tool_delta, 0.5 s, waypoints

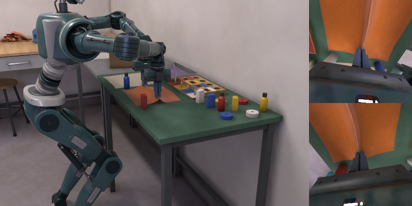R 9 490 1465, 0 100 1, 95 0 32, 2. L -55 491 1650, 0 100 0, -94 0 -33, 2. Base. Camera 1305, 0 34 94, 100 1 0

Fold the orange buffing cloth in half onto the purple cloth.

R499502443500499499502 L501499443500500499502 B500500500
